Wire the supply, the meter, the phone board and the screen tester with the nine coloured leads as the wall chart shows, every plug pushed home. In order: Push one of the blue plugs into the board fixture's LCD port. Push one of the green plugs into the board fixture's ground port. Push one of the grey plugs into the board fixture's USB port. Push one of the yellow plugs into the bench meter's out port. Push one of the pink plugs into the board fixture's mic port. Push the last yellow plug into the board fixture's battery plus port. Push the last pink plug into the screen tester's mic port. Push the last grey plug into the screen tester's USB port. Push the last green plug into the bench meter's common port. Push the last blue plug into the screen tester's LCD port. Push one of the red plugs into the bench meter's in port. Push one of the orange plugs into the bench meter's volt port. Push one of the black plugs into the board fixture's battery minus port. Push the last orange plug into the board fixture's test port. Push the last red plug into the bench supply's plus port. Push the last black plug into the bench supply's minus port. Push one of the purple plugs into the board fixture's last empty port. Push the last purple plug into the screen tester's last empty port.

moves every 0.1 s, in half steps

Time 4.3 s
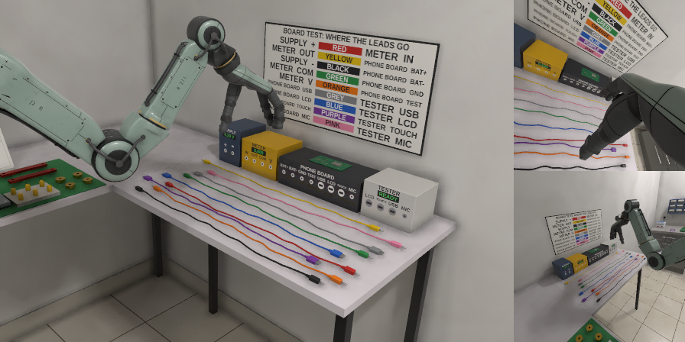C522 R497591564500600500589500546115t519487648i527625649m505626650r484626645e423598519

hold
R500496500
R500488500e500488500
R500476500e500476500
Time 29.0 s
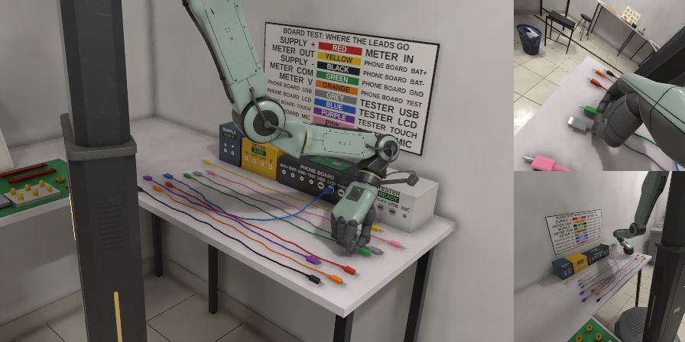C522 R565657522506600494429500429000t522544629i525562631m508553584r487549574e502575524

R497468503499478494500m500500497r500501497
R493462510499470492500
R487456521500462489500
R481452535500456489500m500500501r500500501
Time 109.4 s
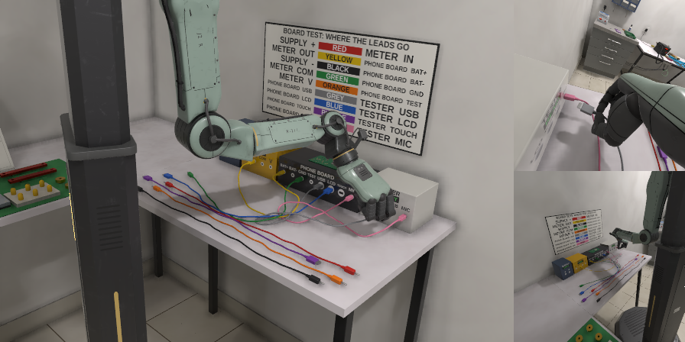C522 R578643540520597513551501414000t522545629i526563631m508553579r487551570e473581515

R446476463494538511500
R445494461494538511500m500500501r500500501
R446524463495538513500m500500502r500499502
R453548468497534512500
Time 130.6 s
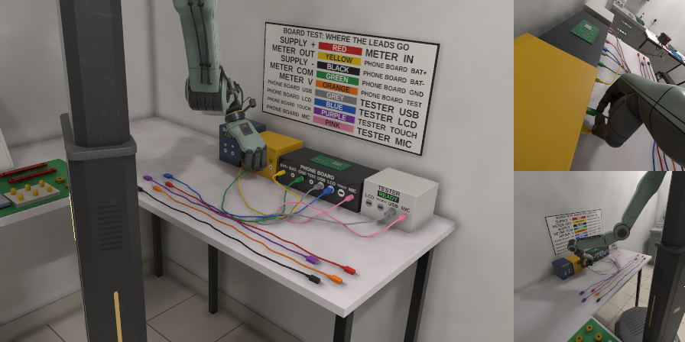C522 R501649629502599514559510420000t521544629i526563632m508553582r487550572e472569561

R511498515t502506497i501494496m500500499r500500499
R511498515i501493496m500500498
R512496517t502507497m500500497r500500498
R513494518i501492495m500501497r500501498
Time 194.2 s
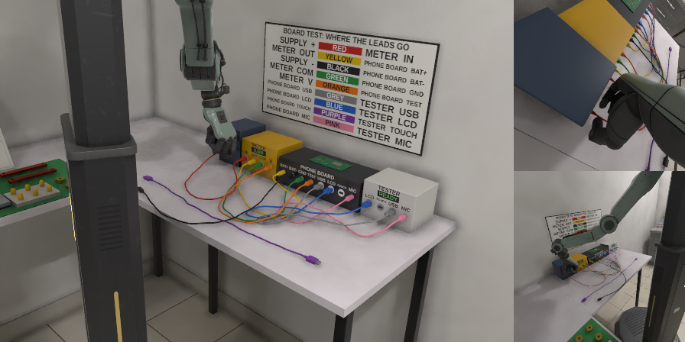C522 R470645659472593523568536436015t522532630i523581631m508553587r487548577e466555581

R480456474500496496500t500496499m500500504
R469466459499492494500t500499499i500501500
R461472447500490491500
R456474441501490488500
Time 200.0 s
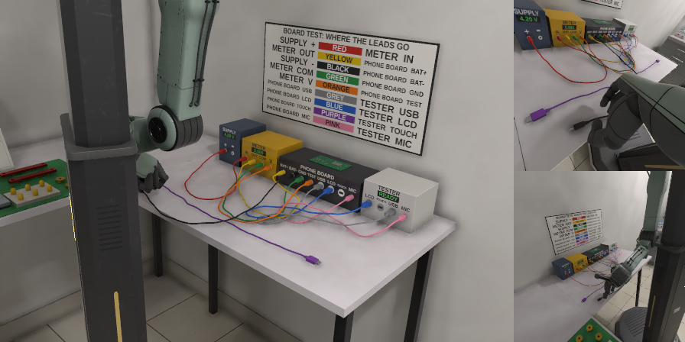C522 R423650593500594534598507483019t522530629i523583631m508553590r487548580e457580522

hold
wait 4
R498500501
hold
hold
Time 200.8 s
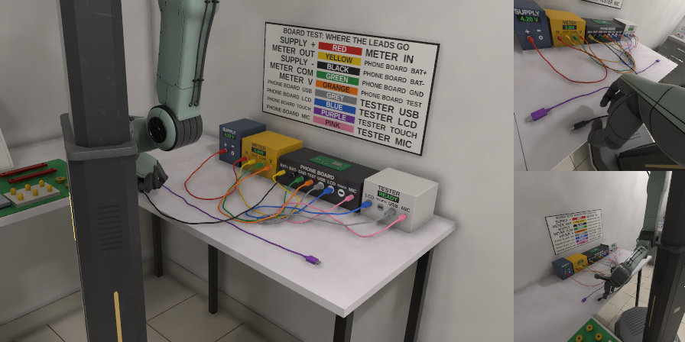C522 R423650593500594534598507483019t522530629i523583631m508553590r487548580e457580522

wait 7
R500500500502502499500
hold
R500500500500500500500
hold
hold
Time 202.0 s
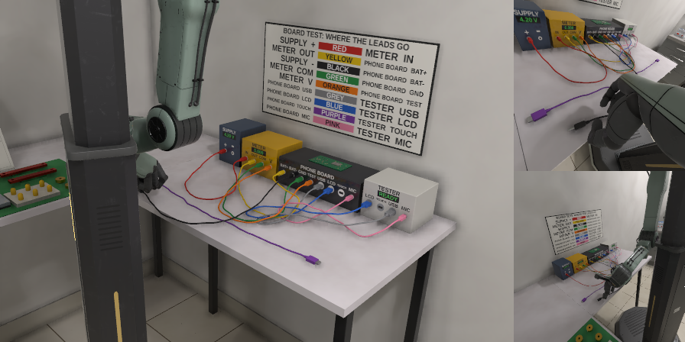C522 R423650593500594535598507482019t522530629i523583631m508553590r487548580e457580522

hold
R501500497496490500500
R503498497493480499500
R503498497490470498500
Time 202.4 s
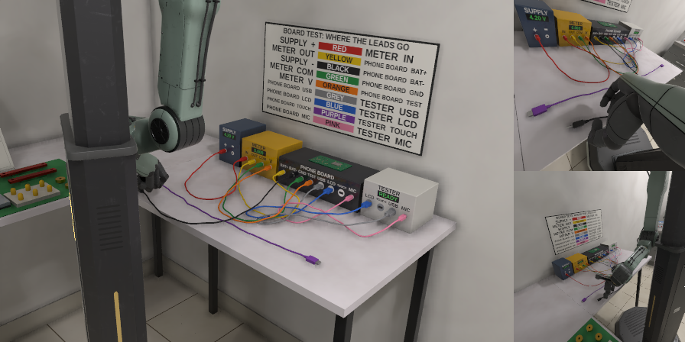C522 R423650593497595531600505492019t522530629i523583631m508553590r487548580e459581520

R505500496486462498500
R505500496485458496500
R505500496487458495500
R505500496486458493500
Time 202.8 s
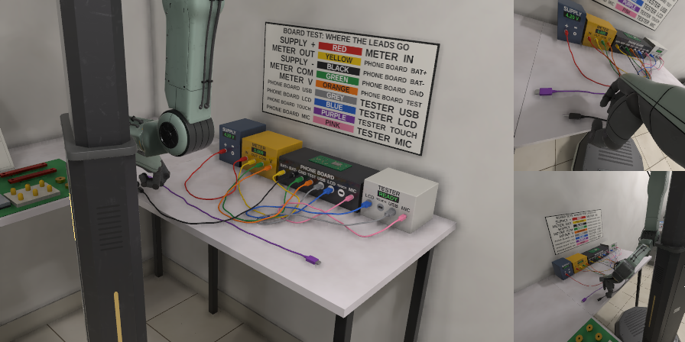C522 R424650591493598518597503524019t522530629i523583631m508553590r487548580e464581516

R505498496488460492500
R504498498490466493500
R503500497492472493500
R501500497496480495500
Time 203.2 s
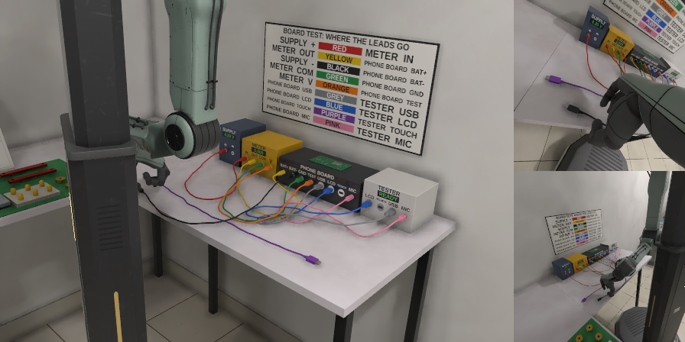C522 R424650590495600509588500547019t522530629i523583631m508553590r487548580e468581513

R500500500497486497500
R500500500
R500500500500498500500
hold
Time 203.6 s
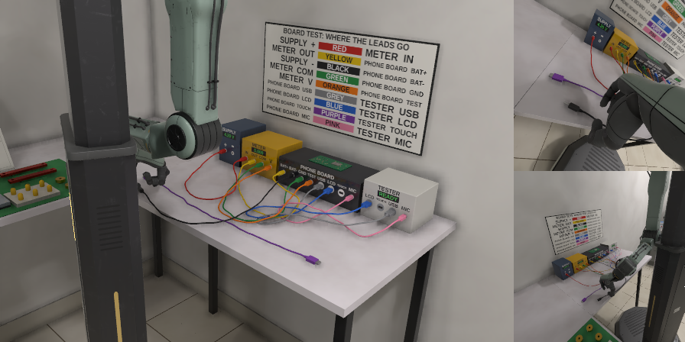C522 R424650590496600507586500551019t522530629i523583631m508553590r487548580e468581513

hold
R491514515t500502500i500498500
R483528530t500505500i500495500
R482530532
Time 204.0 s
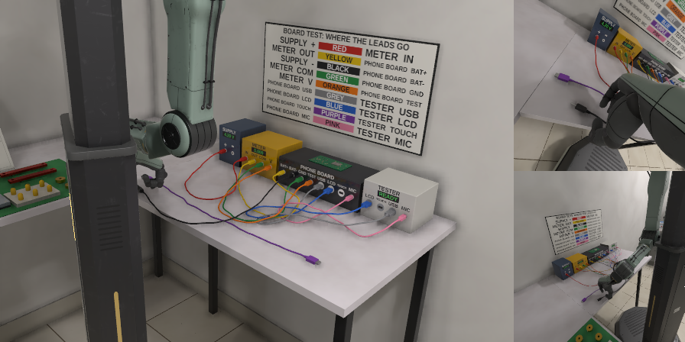C522 R422654594496600507586500551014t522533629i523580631m508553590r487548580e465581515

R485528526i501495500
R491522515i501495500
R497514503t500501500i501495500
R502506499t500502500i500495500
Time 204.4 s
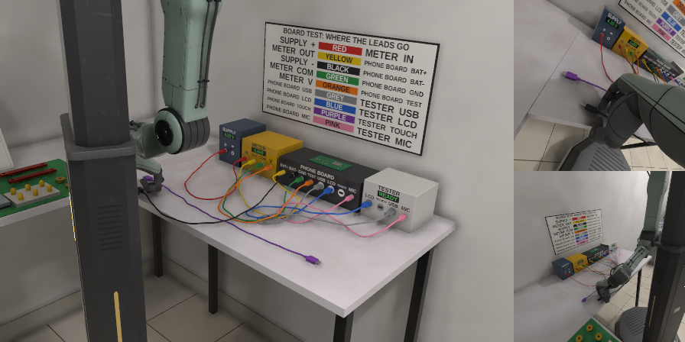C522 R420659597496600507586500551008t522536629i524574631m508553590r487548580e462581519

R502504499t500503500i500495500
Rt500504500i500495500
Ri501495500
Rt500503500i501495500
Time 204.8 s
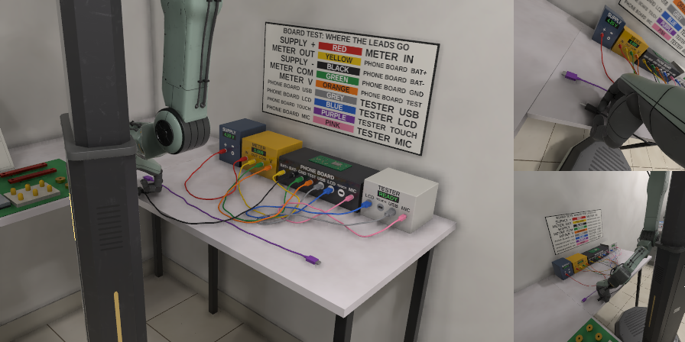C522 R421659597496600508586500551001t522540629i525568631m508553590r487548580e462581519

R500502500t500504500i501495500
Rt500504500i500496500
Rt500504500
Rt500500499i500499499
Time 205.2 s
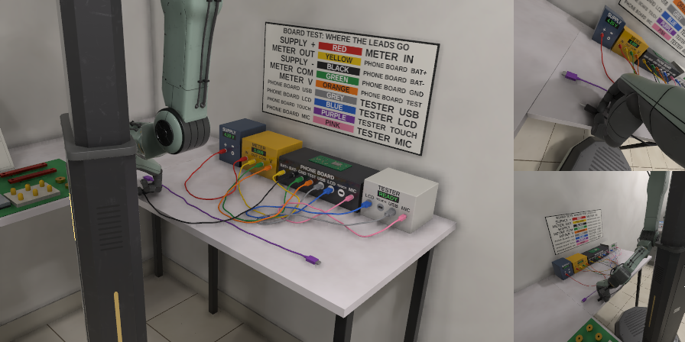C522 R420659597495600508586500551000t522543629i525564631m508553590r487548580e462581519

Rt501504498i501496498m500500498r500500498
Rt501507497i501493497m500499496r500500496
R500496500t501508497i501492497
R502488499m500500496r500500496
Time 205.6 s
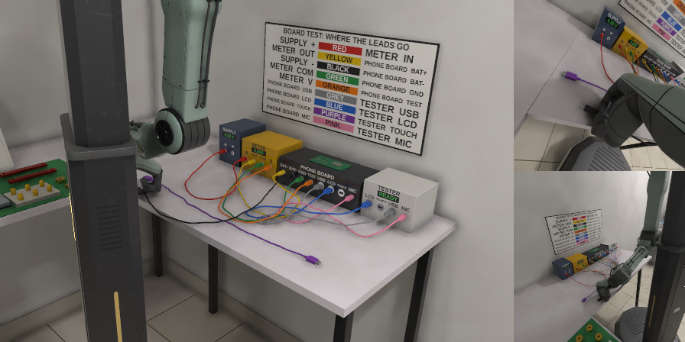C522 R421658597495600508586500551000t522544628i525562631m508552586r487548576e462581518

R502476499500506500500m500500496r500500497
R503464503499514503500t501504499i501496498m500500496r500500497
R509452511501522506500m500500496r500501498
R517444519502530505500
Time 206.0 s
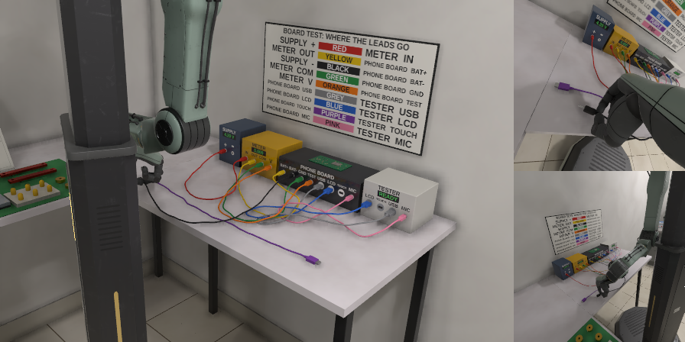C522 R422649598493599509592503540000t522543629i525562631m508552581r487549572e462581519

R533444534502538505500m500501500r500501500
R546450545503544507500
R555460554504546509500
R559470559505546506500
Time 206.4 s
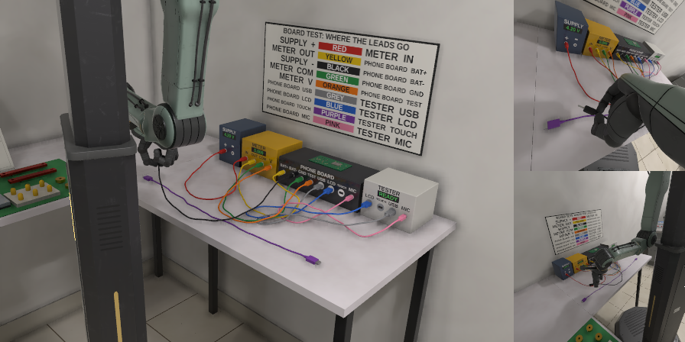C522 R433639609490599514599509508000t522543629i525562631m508553581r487550572e459580524

R560478561505544506500
R561486558507544506500
R561492558506546504500
R559496559508546503500
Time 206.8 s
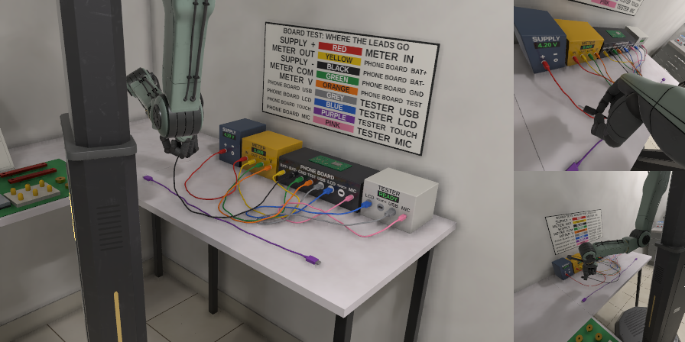C522 R446637622492597522595514474000t522543629i525562631m508553581r487550572e457578535

R559500559508546503500
R558506557508544503500
R559512559510544502500
R558520555510544502500
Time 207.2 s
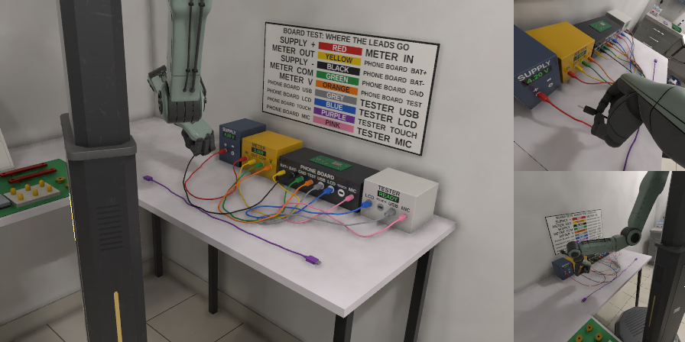C522 R459639636498595530580519444000t522543629i525562631m508553581r487550572e457574549

R551526550509540500500
R543530542507534501500
R534528533507526501500
R527524525504520500500
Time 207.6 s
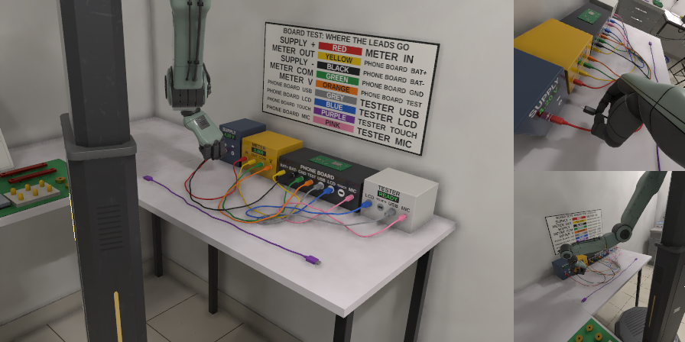C522 R469646645505594534564523427000t522543629i525562631m508553581r487550572e458568562

R518520516504514498500
R511514510502508499500
R507508506
R503502503500502500500
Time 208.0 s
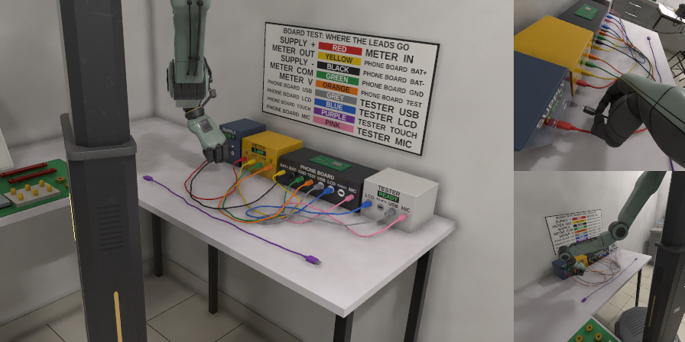C522 R471648647507594534560523424000t522543629i525562631m508553581r487550572e459565567

R501500502
hold
hold
R508500507494496507500
R514500516489492514500
